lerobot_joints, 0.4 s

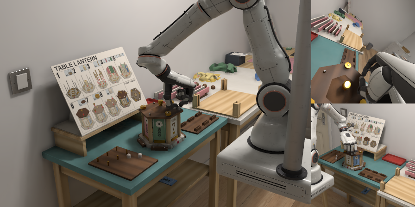R joints -15 13 116 -61 94 112, 475 -28 151, -2 -5 -100, -35 -93 6, 0, tips 25 51 154, 27 80 157, 9 64 89, -15 61 80, -31 59 72. Torso joints 530. Base. Camera -337 1160 720, 58 -73 -35, -79 -61 -3
{"j1.pos": -14.7, "j2.pos": 13.3, "j3.pos": 116.2, "j4.pos": -60.7, "j5.pos": 93.9, "j6.pos": 112.1, "grip.pos": 0, "thumb_x.pos": 24.9, "thumb_y.pos": 51.0, "thumb_z.pos": 154.5, "index_x.pos": 27.2, "index_y.pos": 80.2, "index_z.pos": 156.8, "middle_x.pos": 9.4, "middle_y.pos": 63.6, "middle_z.pos": 88.6, "ring_x.pos": -14.8, "ring_y.pos": 61.0, "ring_z.pos": 79.5, "little_x.pos": -31.4, "little_y.pos": 59.3, "little_z.pos": 72.4, "t1.pos": 529.6, "forward.pos": 0.0, "left.pos": 0.0, "turn_left.pos": 0.0}

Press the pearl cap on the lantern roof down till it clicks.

{"j1.pos": -14.8, "j2.pos": 13.7, "j3.pos": 116.6, "j4.pos": -60.5, "j5.pos": 92.5, "j6.pos": 111.9, "grip.pos": 0, "thumb_x.pos": 24.8, "thumb_y.pos": 49.6, "thumb_z.pos": 154.2, "index_x.pos": 27.1, "index_y.pos": 81.4, "index_z.pos": 156.6, "middle_x.pos": 9.4, "middle_y.pos": 63.6, "middle_z.pos": 88.5, "ring_x.pos": -13.8, "ring_y.pos": 61.0, "ring_z.pos": 79.5, "little_x.pos": -32.4, "little_y.pos": 59.3, "little_z.pos": 72.4, "t1.pos": 529.4, "forward.pos": 0.0, "left.pos": 0.0, "turn_left.pos": 0.0}
